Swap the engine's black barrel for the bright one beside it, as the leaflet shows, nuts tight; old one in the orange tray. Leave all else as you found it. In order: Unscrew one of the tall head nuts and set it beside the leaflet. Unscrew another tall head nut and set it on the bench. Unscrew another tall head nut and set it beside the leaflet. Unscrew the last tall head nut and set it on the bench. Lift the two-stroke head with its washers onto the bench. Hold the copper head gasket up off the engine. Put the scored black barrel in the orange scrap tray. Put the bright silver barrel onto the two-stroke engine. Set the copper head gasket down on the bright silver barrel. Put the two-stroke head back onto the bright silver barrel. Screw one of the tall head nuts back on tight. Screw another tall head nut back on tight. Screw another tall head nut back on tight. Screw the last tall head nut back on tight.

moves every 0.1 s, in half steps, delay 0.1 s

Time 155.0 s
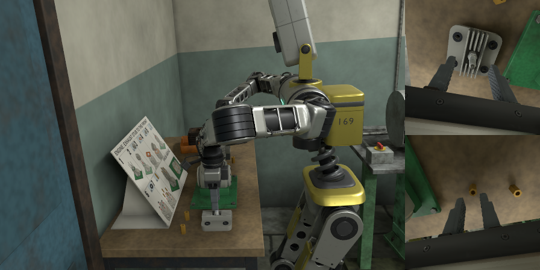C517 R515641611500600500510500599025e557573668 L498640507500600500510500599055e511556442

L500540500
L500536500e490514514
L500532500
L498518501
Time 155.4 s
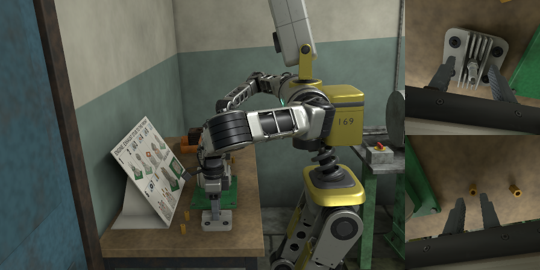C517 R515641611500600500510500599025e557573668 L498648507500600500510500599055e509560444

L500506500500500500500
hold
L500500500500500500469
L500500500
hold
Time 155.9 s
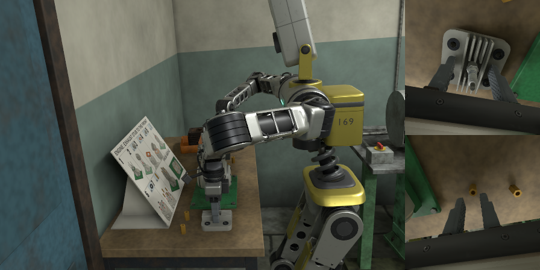C517 R515641611500600500510500599025e557573668 L498650507500600500510500599046e508561444

hold
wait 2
L500474500
L499446503
L498420513
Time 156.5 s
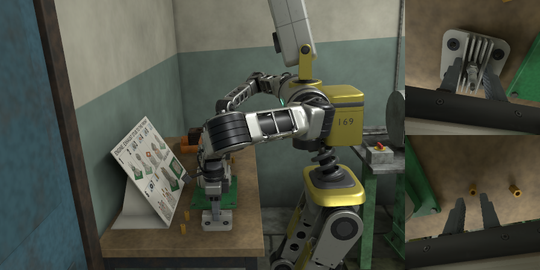C517 R515641611500600500510500599025e557573668 L499648507500600500510500599035e509561444

L501406521
L499400528e504448513
L499400530e504446518
L500402532e503450522
